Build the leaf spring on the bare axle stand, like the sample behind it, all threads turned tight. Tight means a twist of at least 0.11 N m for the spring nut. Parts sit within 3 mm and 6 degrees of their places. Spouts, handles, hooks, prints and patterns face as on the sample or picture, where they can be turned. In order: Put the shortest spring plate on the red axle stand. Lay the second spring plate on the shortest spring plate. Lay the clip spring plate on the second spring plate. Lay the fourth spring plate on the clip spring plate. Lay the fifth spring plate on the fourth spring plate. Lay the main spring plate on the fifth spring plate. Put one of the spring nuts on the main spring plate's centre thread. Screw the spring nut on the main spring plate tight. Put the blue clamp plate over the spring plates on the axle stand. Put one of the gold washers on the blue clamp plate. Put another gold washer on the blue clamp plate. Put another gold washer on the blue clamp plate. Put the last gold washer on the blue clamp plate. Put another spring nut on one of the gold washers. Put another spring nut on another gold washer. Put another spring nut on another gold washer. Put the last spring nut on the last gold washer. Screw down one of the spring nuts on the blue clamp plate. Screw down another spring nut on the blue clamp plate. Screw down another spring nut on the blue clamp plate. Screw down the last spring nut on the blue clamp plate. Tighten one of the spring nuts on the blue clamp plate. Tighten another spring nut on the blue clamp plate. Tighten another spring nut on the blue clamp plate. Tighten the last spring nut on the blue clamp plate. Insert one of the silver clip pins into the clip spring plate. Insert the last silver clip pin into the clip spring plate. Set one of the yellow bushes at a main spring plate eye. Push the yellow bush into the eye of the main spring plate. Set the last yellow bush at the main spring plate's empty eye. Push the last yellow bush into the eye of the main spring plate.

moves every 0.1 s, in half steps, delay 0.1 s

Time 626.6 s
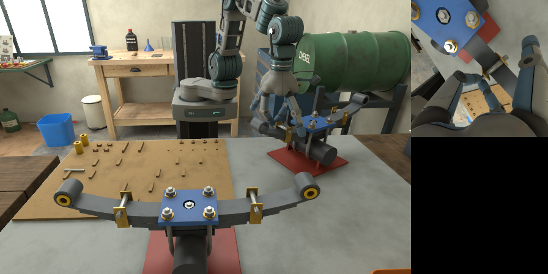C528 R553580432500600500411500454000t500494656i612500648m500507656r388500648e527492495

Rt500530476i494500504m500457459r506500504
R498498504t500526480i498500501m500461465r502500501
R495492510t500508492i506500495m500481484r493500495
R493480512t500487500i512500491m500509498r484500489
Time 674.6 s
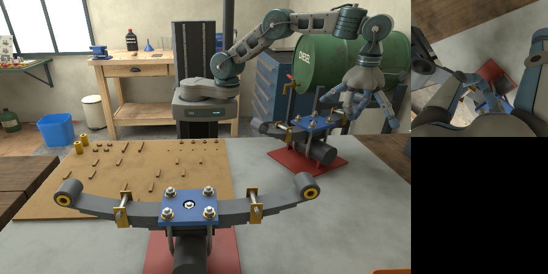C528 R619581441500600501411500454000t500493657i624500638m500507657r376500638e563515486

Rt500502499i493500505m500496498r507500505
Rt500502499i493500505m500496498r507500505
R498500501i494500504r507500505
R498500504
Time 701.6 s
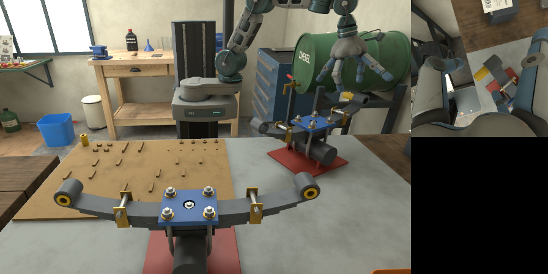C528 R628562474523597487419511442092t500444658i624500638m500555658r376500638e552496520

R505492485483420511500
R506494487482418512500
R506494487480418510500
R506498487480416510500
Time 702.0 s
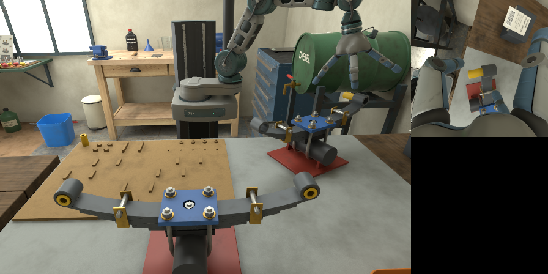C528 R630560471522597487466495406092t500444658i624500638m500555658r376500638e553497517

R505502485483418511500
R506504487483422511500
R505510490485434507500
R505516492487448506500e508506497
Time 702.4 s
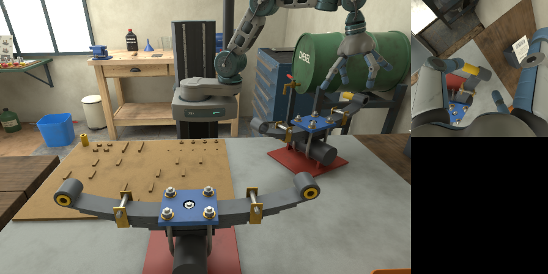C528 R631561468522597488525483405092t500444658i624500638m500555658r376500638e555498513

R502518496493470504500e508506502
R502514499
R499508498500498500500
R497502499
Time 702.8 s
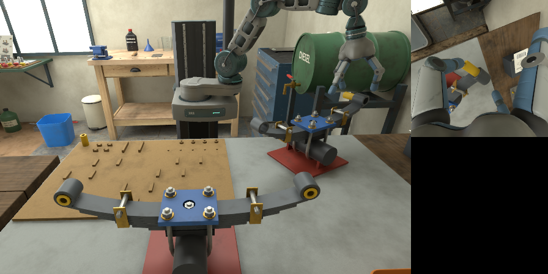C528 R631564467522597488543480412092t500444658i624500638m500555658r376500638e556499513

hold
hold
hold
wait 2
R501516497
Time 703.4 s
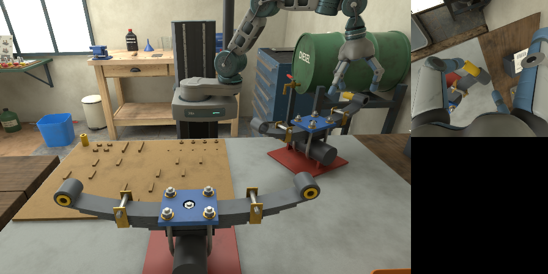C528 R631564467522597488543480412092t500444658i624500638m500555658r376500638e555499513

R500530496501500502500
R500534496
R499526498
R498514501
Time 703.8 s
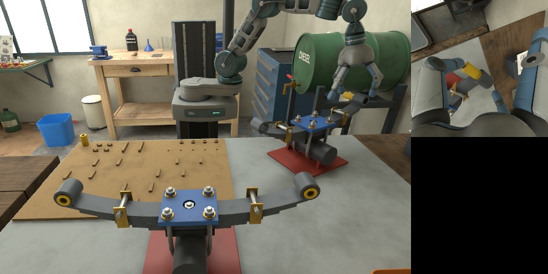C528 R631570467521597489543480412092t500444658i624500638m500555658r376500638e556499512

hold
hold
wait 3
R501500497
hold
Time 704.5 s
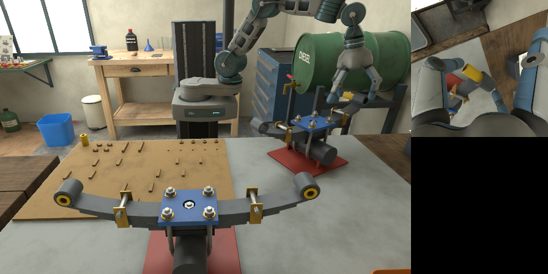C528 R631571467521597489543480412092t500444658i624500638m500555658r376500638e556499512

hold
hold
Rt500505500m500495500
hold
Rt500505500m500495500
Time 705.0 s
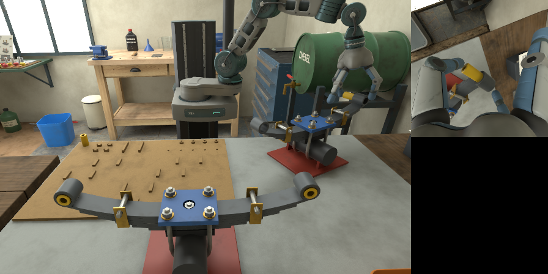C528 R631571466521597489543480412091t500445658i624500638m500555658r376500638e557500512

Rt500505500m500495500
Rt500505500m500495500
Rt500501500m500495500
Rm500495500
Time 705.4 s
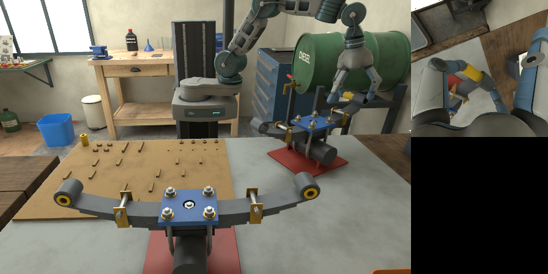C528 R631571467521597489543480412079t500451658i624500638m500549658r376500638e557500512

Rt500504499i499500501m500495499
Rt500508498i498500502m500492498r502500502
Rt500509498i497500503m500491498r503500503
Rt500509498i496500503m500489497r504500504
Ri496500503m500488497r506500505
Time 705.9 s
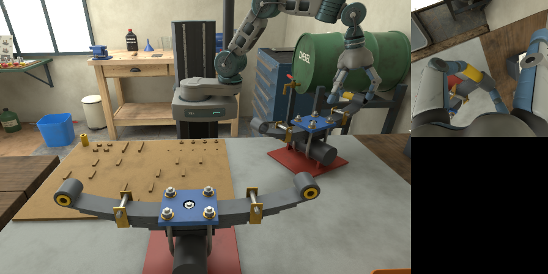C528 R631572467521597489543480412075t500452657i622500640m500547658r378500640e557500512

Rt500509499i496500503m500486497r506500505
Rt500510498i493500505m500485496r504500503
Rt500511498i495500504m500484496r504500503
Rt500512498i495500504m500482496r504500503
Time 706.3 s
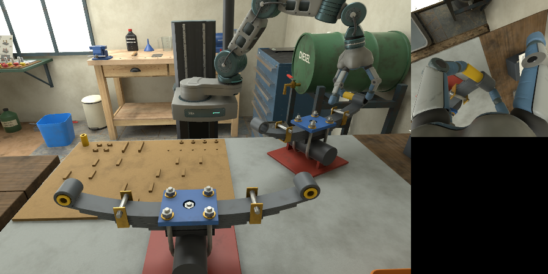C528 R631571467521597489543481412074t500453657i617500644m500546657r384500645e557500512

Ri496500503m500481495r505500503
Rt500513497i496500503m500480494r504500503
Rt500513497i496500503m500478494r504500503
Rt500514497i496500502m500477494r503500502
